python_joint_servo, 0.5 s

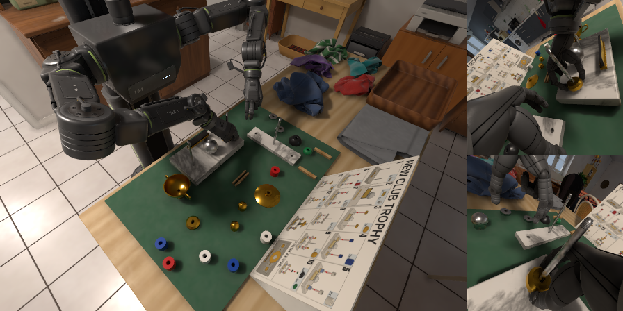R joints 100 19 -115 120 46 -48 99, 404 84 57, -14 22 -96, 86 50 -1, 34, tips 12 16 104, 20 62 105, 5 62 105, -8 36 47, -18 35 42. L joints 118 76 -123 136 80 -46 17, 404 200 112, 0 0 -100, -71 70 0, 64, tips 13 -1 104, 20 -78 105, 5 -78 106, -8 -34 55, -18 -33 50. Torso joints 643. Base. Camera 777 -321 657, -39 47 -79, 74 67 3
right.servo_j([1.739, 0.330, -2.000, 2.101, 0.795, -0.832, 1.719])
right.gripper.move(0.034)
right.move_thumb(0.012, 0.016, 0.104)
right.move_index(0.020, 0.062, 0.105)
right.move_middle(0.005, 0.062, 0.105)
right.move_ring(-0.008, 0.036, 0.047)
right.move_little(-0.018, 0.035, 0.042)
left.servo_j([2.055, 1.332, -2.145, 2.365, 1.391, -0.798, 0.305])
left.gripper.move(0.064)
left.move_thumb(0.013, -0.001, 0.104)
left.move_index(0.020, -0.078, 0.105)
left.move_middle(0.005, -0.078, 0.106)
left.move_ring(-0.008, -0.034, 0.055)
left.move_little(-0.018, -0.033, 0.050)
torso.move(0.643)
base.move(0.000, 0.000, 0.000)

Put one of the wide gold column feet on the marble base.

right.servo_j([1.738, 0.330, -2.000, 2.101, 0.795, -0.832, 1.720])
right.gripper.move(0.039)
right.move_thumb(0.012, 0.014, 0.105)
right.move_index(0.020, 0.065, 0.106)
right.move_middle(0.005, 0.065, 0.105)
right.move_ring(-0.008, 0.035, 0.047)
left.servo_j([2.056, 1.332, -2.145, 2.364, 1.393, -0.798, 0.303])
left.gripper.move(0.060)
left.move_thumb(0.013, -0.003, 0.104)
left.move_index(0.020, -0.076, 0.105)
left.move_middle(0.005, -0.076, 0.106)
